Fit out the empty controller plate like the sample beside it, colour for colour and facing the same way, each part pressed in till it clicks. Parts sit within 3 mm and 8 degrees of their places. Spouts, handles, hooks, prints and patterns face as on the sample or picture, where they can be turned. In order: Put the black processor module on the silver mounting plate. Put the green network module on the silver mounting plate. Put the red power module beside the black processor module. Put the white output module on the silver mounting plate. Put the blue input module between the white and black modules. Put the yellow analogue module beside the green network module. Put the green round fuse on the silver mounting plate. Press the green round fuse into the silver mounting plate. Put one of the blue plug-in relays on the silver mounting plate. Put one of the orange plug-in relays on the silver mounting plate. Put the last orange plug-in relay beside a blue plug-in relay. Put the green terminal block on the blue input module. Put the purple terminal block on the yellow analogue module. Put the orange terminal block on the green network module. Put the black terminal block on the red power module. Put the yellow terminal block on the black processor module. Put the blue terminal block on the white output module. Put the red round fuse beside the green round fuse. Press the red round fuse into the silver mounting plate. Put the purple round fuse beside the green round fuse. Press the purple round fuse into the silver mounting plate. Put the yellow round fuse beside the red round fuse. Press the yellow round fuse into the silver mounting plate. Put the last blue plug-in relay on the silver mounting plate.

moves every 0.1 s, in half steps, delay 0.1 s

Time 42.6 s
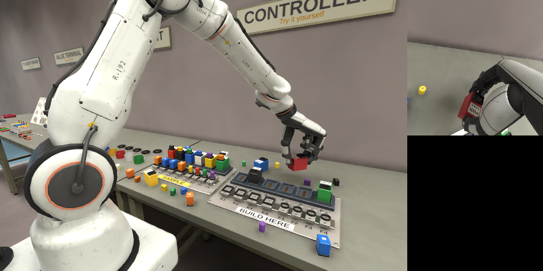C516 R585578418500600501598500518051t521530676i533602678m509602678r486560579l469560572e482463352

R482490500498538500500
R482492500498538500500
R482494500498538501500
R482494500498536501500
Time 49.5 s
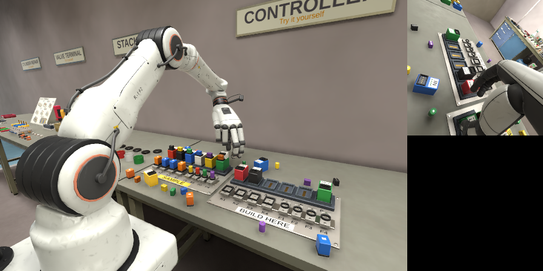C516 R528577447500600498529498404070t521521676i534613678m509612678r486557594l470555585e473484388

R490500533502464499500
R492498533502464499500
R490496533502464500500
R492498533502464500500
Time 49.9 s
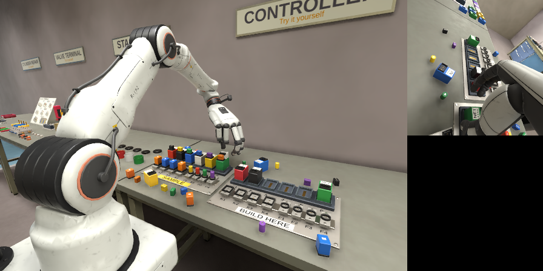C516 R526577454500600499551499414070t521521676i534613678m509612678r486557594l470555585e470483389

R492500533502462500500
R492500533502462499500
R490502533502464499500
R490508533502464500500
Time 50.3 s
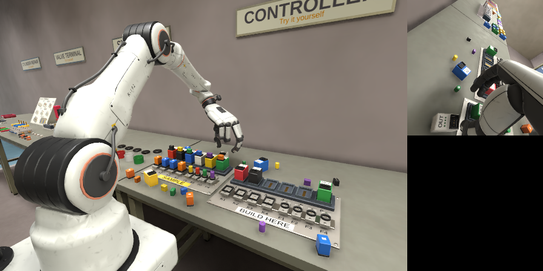C516 R525577462500600499574499432070t521521676i534613678m509612678r486557594l470555585e466481388

R492514533502464500500
R491518531502464500500
R491518529502468499500
R494514523502474499500
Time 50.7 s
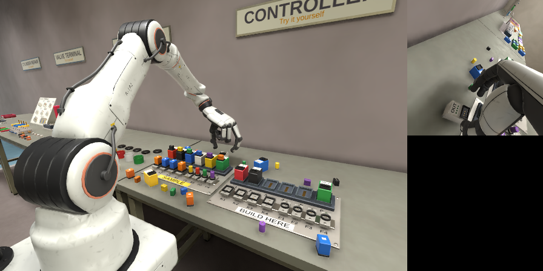C516 R522581470500600499590500457070t521521676i534613678m509612678r486557594l470555585e463480388

R496508516502482500500
R498504510502488500500
hold
R500500498502498500500
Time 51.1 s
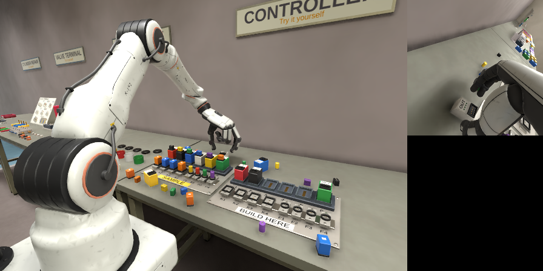C516 R522583473500600499594500467070t521521676i534613678m509612678r486557594l470555585e463479388

hold
hold
hold
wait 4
R503510497500506500500t500505500i500495500m500495500
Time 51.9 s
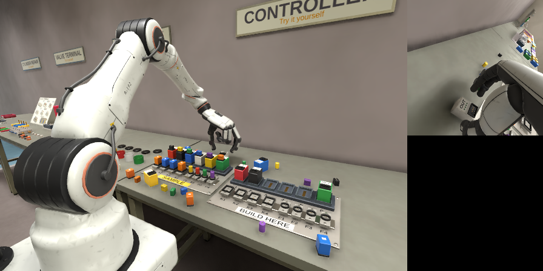C516 R522583473500600500594500467070t521521676i534613678m509612678r486557594l470555585e463479388

R503524497500510500500
R502534499t500505500i500495500m500495500
R500534498500502500500t500504500i500495500m500495500
R501526496m500495500
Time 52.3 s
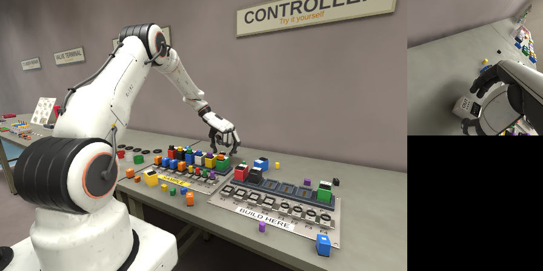C516 R522588473500600500593500463061t522525676i534608678m509607678r486557594l470555585e463482390

R501520496t500503500i500496500m500495500
R500512498t500503500i500496500m500495500
R500506498t500504500i500496500m500496500
Rt500504500i500496500m500495500
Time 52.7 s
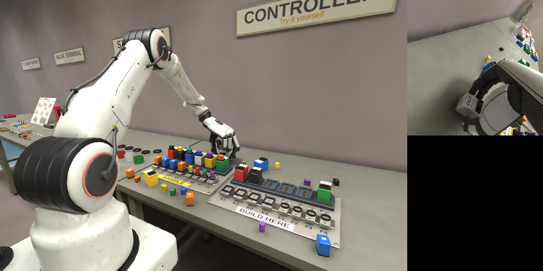C516 R522593473500600500593500463051t522529676i534602678m509600678r486557594l470555585e464484392

Rt499504500i500496500m500496500
Rt499504500i500496500m500495500
Rt500504500i500496500m500495500
Rt500504500i500496500m500495500
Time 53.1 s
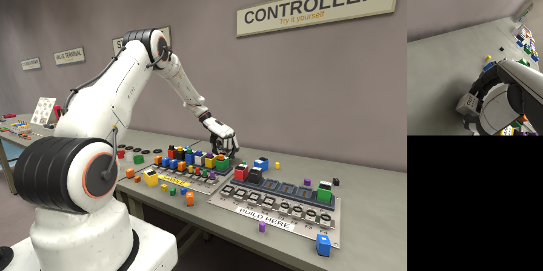C516 R522593473500600500593500463039t521535677i534596678m509593678r486557594l470555585e464484392

Rt500504500i500496500m500495500
Rt500501500i500496500m500499500
Rt500499500i500496500m500501500
Ri500496500
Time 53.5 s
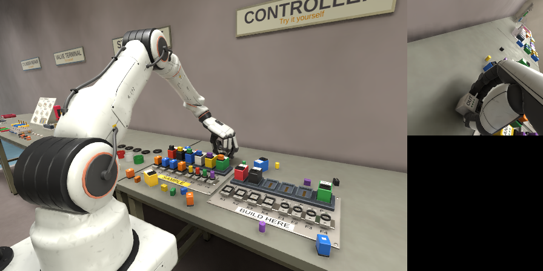C516 R522593473500600500593500463033t521537677i534592678m509590678r486557594l470555585e464484392

R500496498t500503500i500501500m500499500
R504476491t501515497i499496499m499493498r500500498l500501498
R510450482t502526493i498491497m499488496r500500496l501500496
R520424468500502500500t503531490i498485495m499485494r500500496l501501496
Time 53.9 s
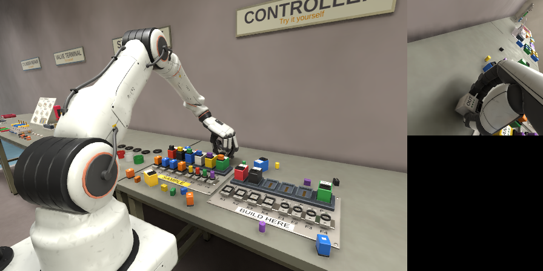C516 R523592472500600500593500463031t522538677i534591678m509590678r486557594l470555585e464483391

R530414454500504500500r500500496l501501496
R540424438500506500500t502530491i498484495m499484494r500500496l501501496
R546446427500506500500r500500496
R553472416498508500500r500501496l500501497
